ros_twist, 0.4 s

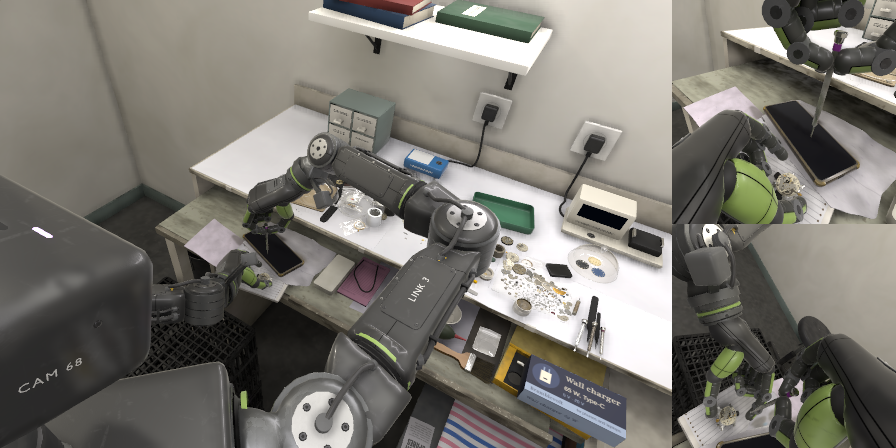R 506 -219 962, 4 10 -99, 11 99 11, 0, tips 18 38 106, 19 52 108, 7 45 63, -11 43 56, -22 42 51. L 498 -205 849, 26 -65 -72, -96 -27 -10, 26, tips 15 -18 124, 15 -75 125, 6 -44 74, -10 -40 66, -21 -39 59. Camera -110 -171 1544, 71 -23 -67, -25 -97 7

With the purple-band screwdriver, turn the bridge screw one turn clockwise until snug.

right_twist: {linear: {x: -0.003, y: 0.013, z: -0.068}, angular: {x: 0.01, y: 0.01, z: 0.70}}
right_gripper: {position: 0.000}
right_thumb: {thumb_x: 0.000, thumb_y: 0.000, thumb_z: 0.000}
right_index: {index_x: 0.000, index_y: 0.000, index_z: 0.000}
right_middle: {middle_x: 0.000, middle_y: 0.000, middle_z: 0.000}
right_ring: {ring_x: 0.000, ring_y: 0.000, ring_z: 0.000}
right_little: {little_x: 0.000, little_y: 0.000, little_z: 0.000}
left_twist: {linear: {x: 0.000, y: 0.000, z: 0.000}, angular: {x: 0.00, y: 0.00, z: 0.00}}
left_gripper: {position: 0.026}
left_thumb: {thumb_x: 0.000, thumb_y: 0.000, thumb_z: 0.000}
left_index: {index_x: 0.000, index_y: 0.000, index_z: 0.000}
left_middle: {middle_x: 0.000, middle_y: 0.000, middle_z: 0.000}
left_ring: {ring_x: 0.000, ring_y: 0.000, ring_z: 0.000}
left_little: {little_x: 0.000, little_y: 0.000, little_z: 0.000}
